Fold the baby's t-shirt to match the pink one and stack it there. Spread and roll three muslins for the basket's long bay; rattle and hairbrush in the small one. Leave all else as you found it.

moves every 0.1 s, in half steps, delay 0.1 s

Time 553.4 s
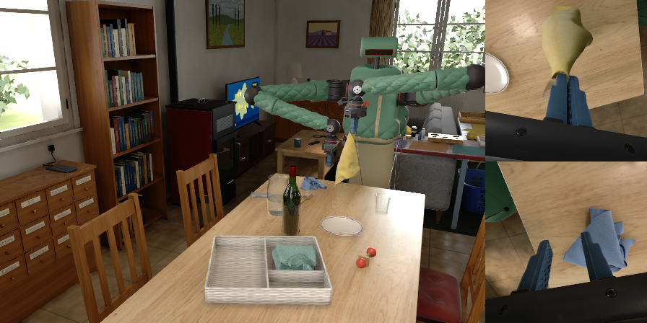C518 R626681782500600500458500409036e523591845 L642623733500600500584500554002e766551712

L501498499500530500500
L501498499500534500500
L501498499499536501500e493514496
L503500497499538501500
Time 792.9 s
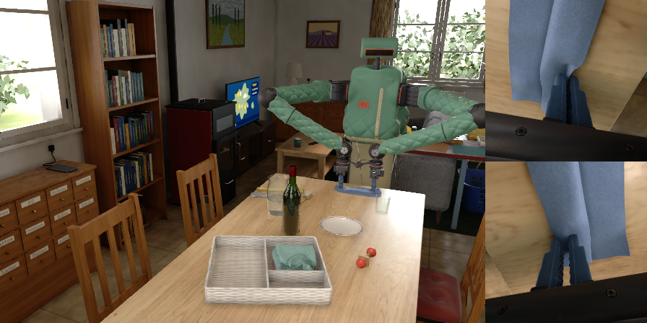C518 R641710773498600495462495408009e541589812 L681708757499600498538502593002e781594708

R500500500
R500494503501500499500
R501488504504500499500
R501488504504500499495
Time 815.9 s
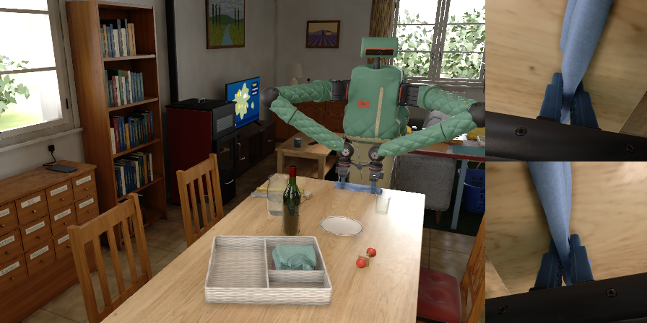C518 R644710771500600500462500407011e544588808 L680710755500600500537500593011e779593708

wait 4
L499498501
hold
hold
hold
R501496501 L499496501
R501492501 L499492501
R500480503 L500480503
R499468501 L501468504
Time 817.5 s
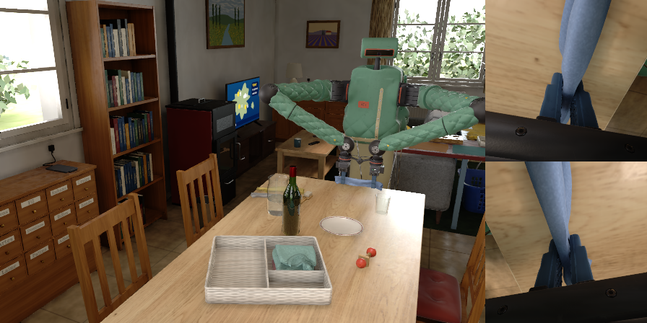C518 R643702771500600500463500407010e543583810 L680702755500600500537500593011e780588708

R500474500 L500476503
hold
hold
hold
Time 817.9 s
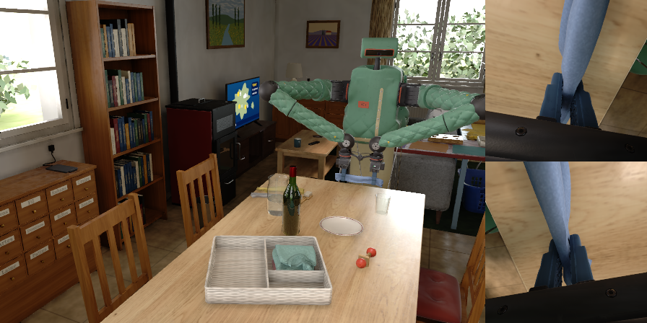C518 R643698771500600500463500407010e543580811 L680698755500600500537500593011e781584708

L500496503
L500496503
L500496503
hold
hold
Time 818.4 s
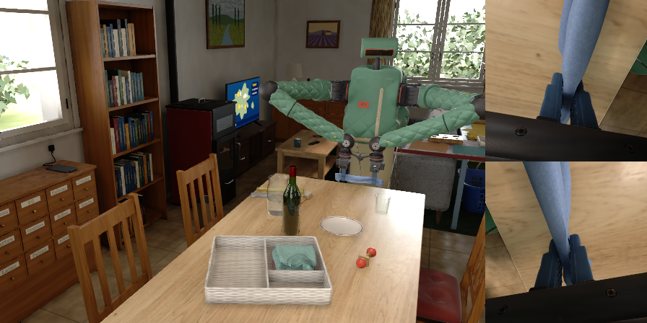C518 R643698771500600500463500407010e543580811 L680698756500600500537500593011e781584708

R499484501 L500484503
R499468501 L500468503
R499444501 L499444501
R499426501e494456517 L499426501
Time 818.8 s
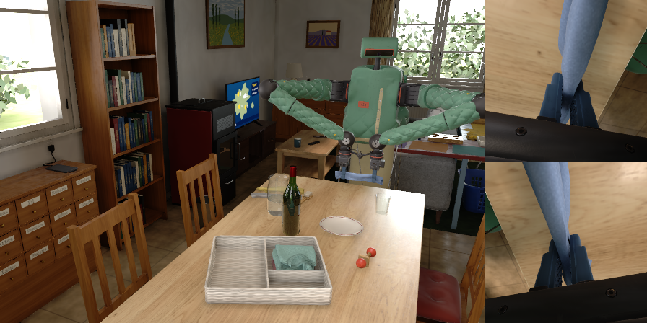C518 R643694770500600500463500407010e542578812 L680694756500600500537500593011e782582708

R499412501e493446521 L499412501
R499404501e492444525 L499402501
R499406501e494448525 L496404501
R499406501e496448527 L496406501
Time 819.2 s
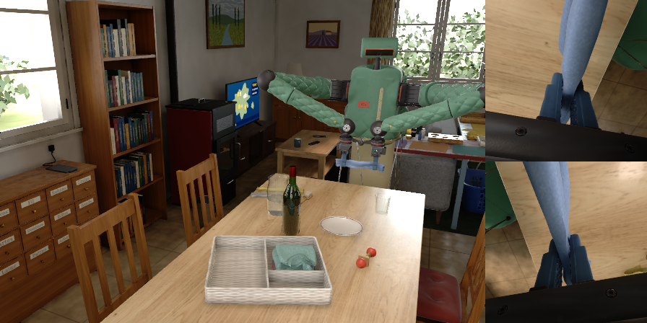C518 R643675770500600500462499407010e541566817 L680675755500600500537500593011e786571710

R499404501e497448528 L497404500
R499404501e497452528 L499404501
R499402501e494456531 L499404501
R499406501e496460530 L497406503
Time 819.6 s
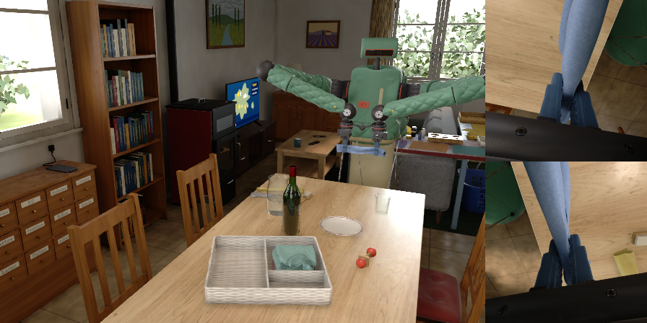C518 R642655770500600500462500407010e540553824 L679654755500600500537500593011e790560713

R499410501e497462528 L499408501
R499416501e497466525 L499416501
R499438501e500476517 L499438501
R499460501 L499460501
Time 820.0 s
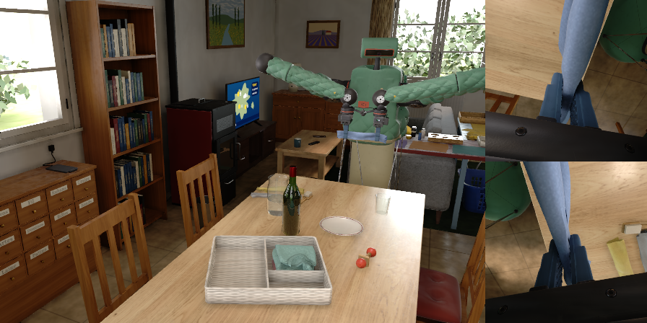C518 R642636770500600500462500407010e539544831 L679636755500600500537500593011e794549717

R500482500 L500482500
R500492500 L500492500
hold
L500498503
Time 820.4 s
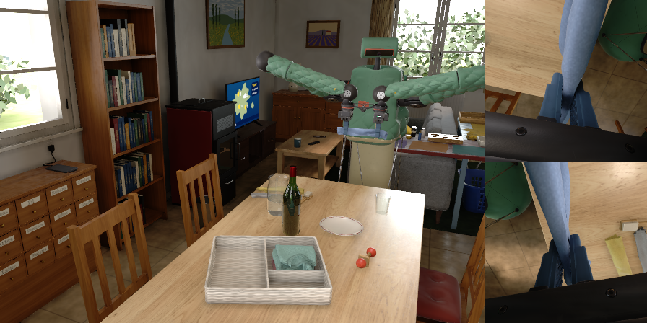C518 R642633770500600500463500407010e539541833 L679633755500600500537500593011e795547718

hold
hold
hold
L500500503
hold
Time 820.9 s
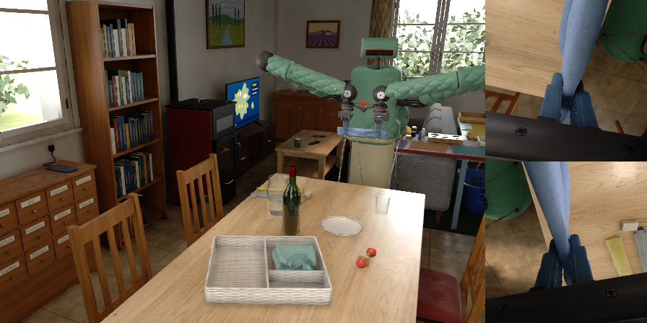C518 R642633770500600500462500407010e539541833 L679633755500600500537500593011e795547718

hold
hold
B500498500
B500492502
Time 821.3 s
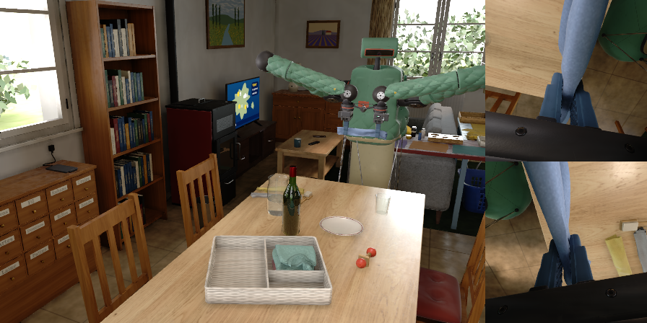C518 R642633770500600500462500407010e539541833 L679633755500600500537500593011e795547718

B499483504
B499474505
B499465507
B498458508
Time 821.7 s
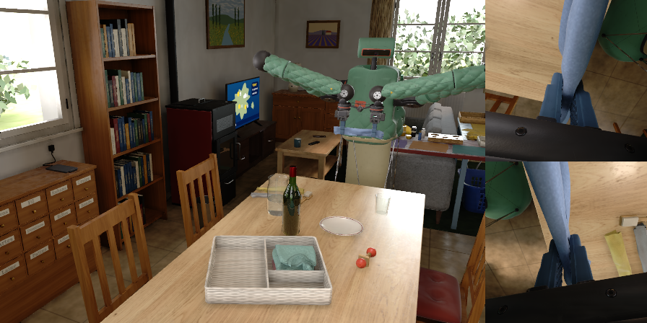C518 R638633772499600500463500407010e533541835 L675633757500600500537500593011e790547722

B498452510
B498448511
B498442512
B498441511
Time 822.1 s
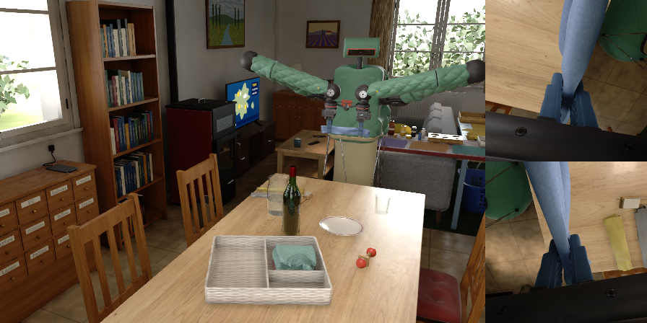C518 R622633779500600500466500406010e517541838 L660633766500600500534500594011e777547733

B498439512
B497438512
B497440512
B498443511
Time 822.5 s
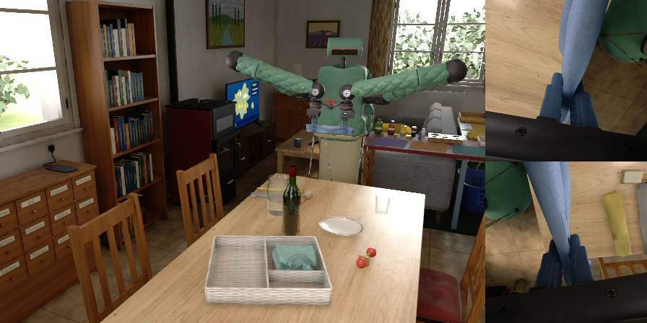C518 R603633787500600500469500405010e496541842 L641633775500600500530500595011e760547747

B498448510
B498455509
B499462508
B499470506
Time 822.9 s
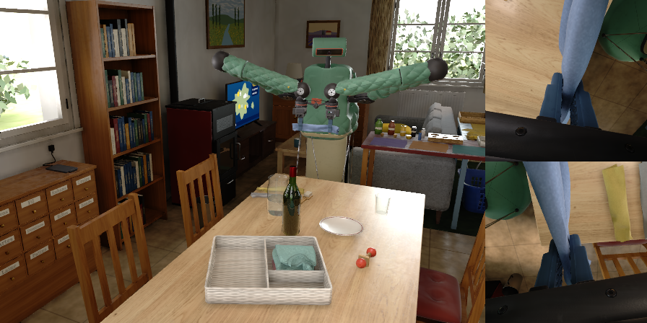C518 R584633795500600500473500404010e477541846 L622633784500600500527500596011e744547759

B499478504
B499487502
B500494502
B500494504
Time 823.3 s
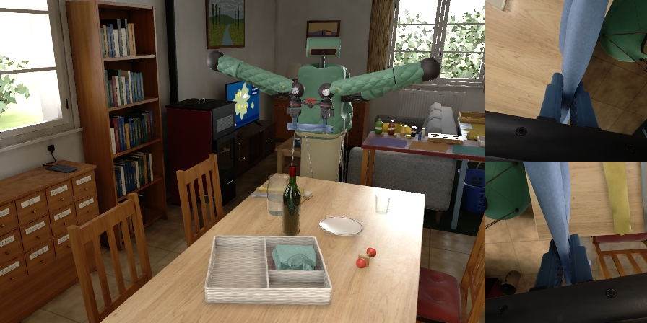C518 R578633797500600500474500404010e470541847 L617633786500600500526500597011e737547764

B499488509
B498480515
B498472520
B498465526
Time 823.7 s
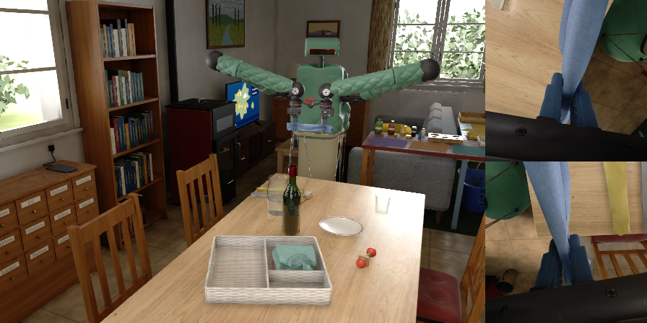C518 R577633797499600500476500403010e466541845 L616633787499600500524500597011e736547768

B497459530
B497453534
B497447538
B497444541
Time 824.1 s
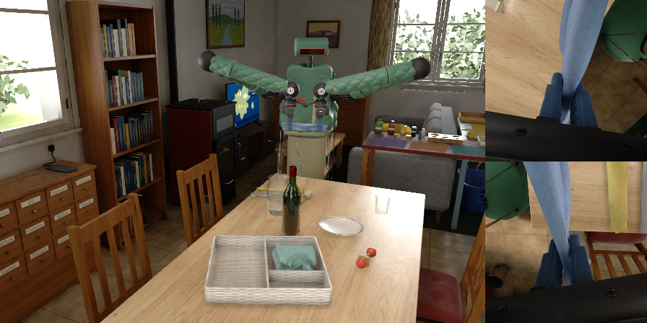C518 R571633799500600500485500401010e457541837 L611633793500600500515500599011e732547783

B497441542
B497438544
B496437545
B496438544
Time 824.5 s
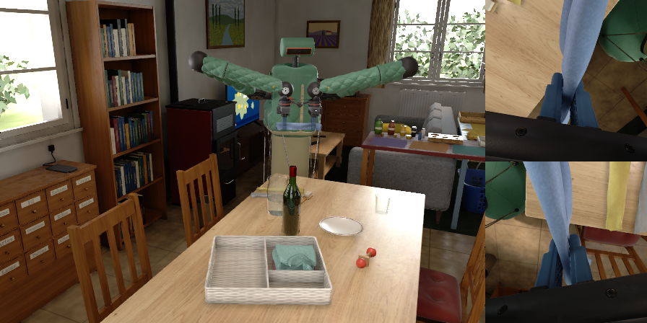C518 R562633800500600500499500400010e445541823 L602633800500600500501500600010e724547805

B497438544
B497439544
B497443541
B497447537
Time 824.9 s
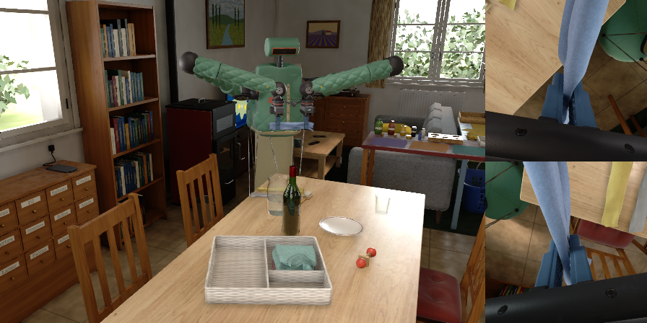C518 R553633800500600500512500401010e434541808 L592633805500600500488500599008e714547827

B497452534
B497458531
B498464526
B498471521
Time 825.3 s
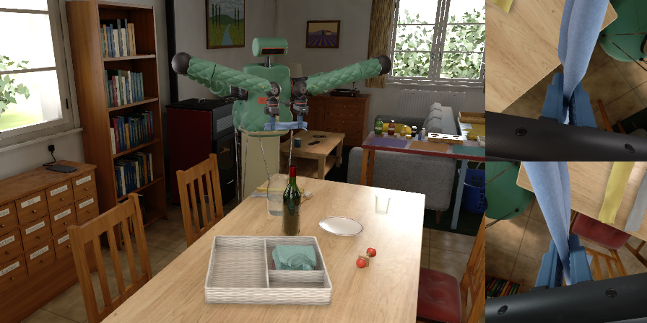C518 R546633800500600500522500402009e427541795 L585633808500600500478500598008e703547843

B498479515
B499486510
B500493505
B498495504
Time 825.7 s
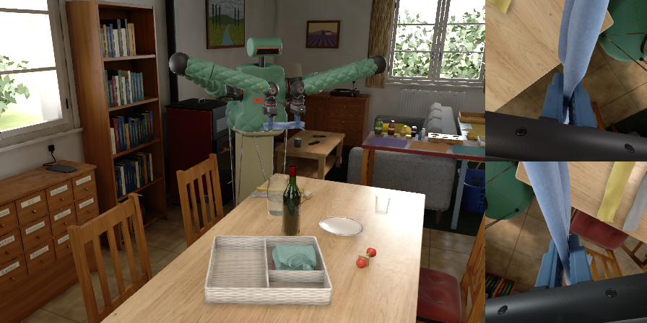C518 R543633799500600500526500403009e424541788 L582633809500600500474500597008e698547850

B494491510
B490485518
B486478525
B482471532
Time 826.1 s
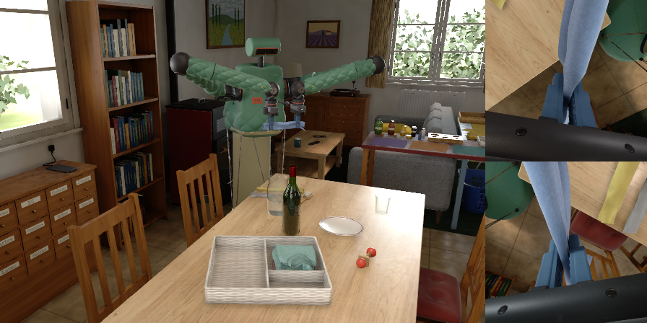C518 R544633802499600500529500404009e424541786 L582633813499600500470500596008e695547856

B478464539
B474457547
B472453552
B469448557
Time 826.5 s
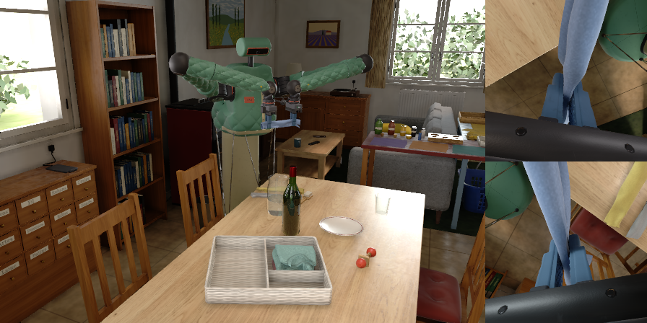C518 R541633810500600500541500409009e424541780 L578633826500600500459500591008e686547880

B467445559
B465440565
B465439566
B464438567
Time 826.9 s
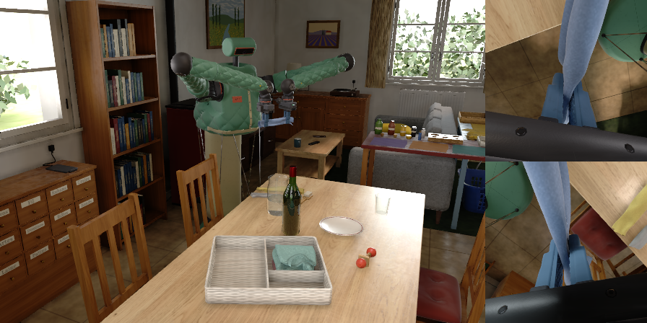C518 R537633821500600500557500418009e427541771 L569633844500600500443500582008e667547916

B463437569
B465439566
B465439565
B467444561
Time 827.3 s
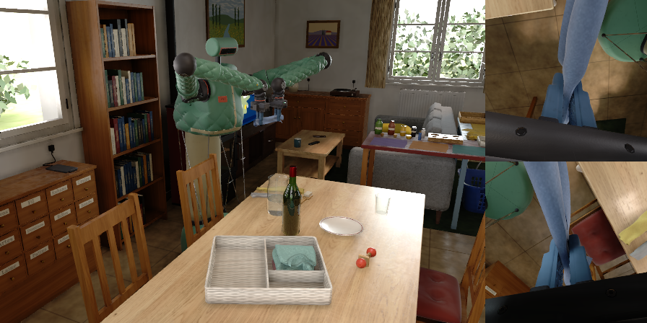C518 R529633833500600500572500431009e432541761 L556633862500600500428500569008e638547952

B468446559
B470450554
B473455548
B476460543
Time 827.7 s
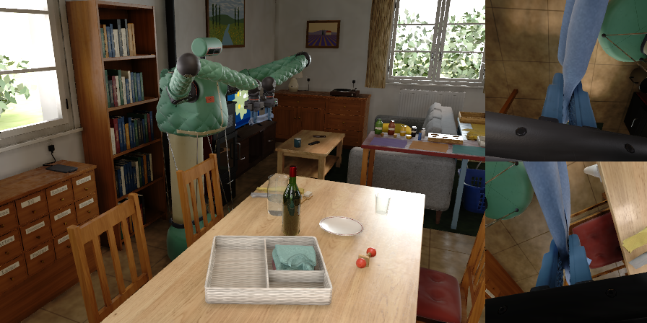C518 R521633840500600500583500444008e438541754 L543633874500600500417500556008e607547977

B481468535
B484474529
B488481522
B492488513
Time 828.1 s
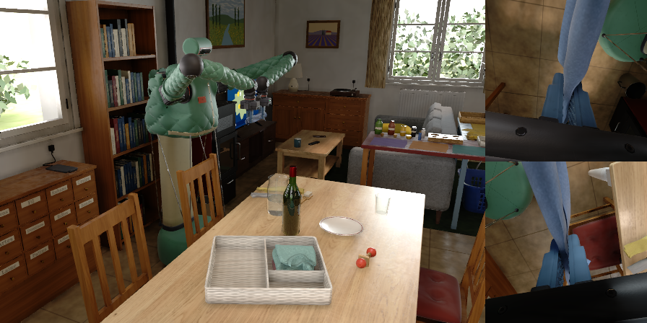C518 R515633844500600500588500453008e442541750 L534633879500600500412500547008e585547990

B496494506
B500496501
B501493500
B501488500
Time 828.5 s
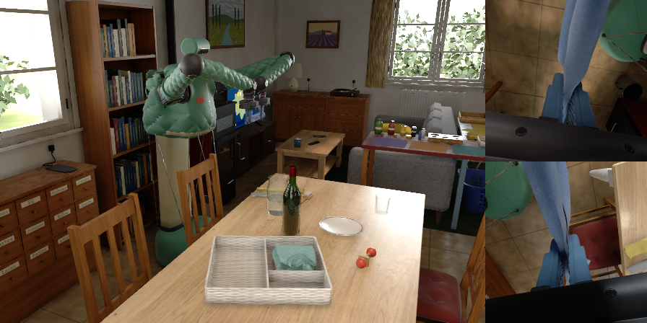C518 R514633845500600500589500454008e442541749 L533633880500600500411500546008e580547993

B502482500
B503477500
B503472500
B503467501
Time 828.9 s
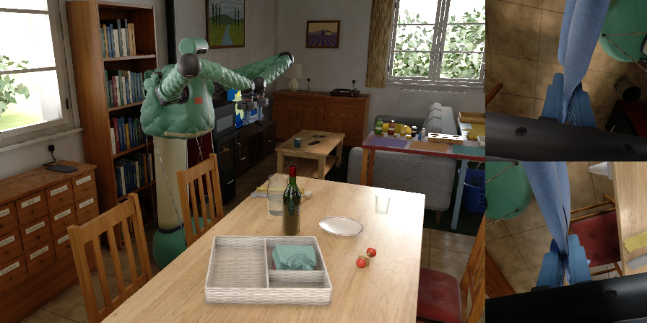C518 R512633839500600500589500454008e439541742 L530633874500600500411500546008e577547986

L499498501 B504462501
B504458501
B504454501
B505450501
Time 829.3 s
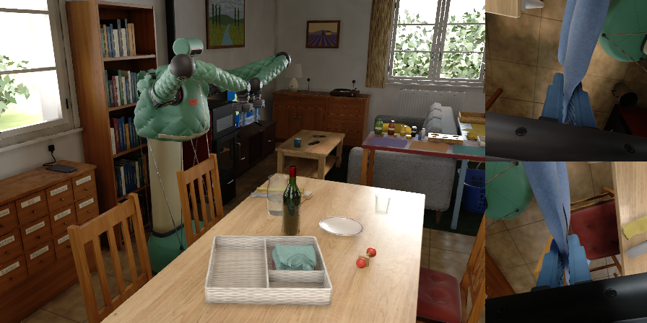C518 R504633822500600500589500454008e433541728 L522633858500600500411500546008e570547972

B505446500
B505443500
B506441501
B506438501
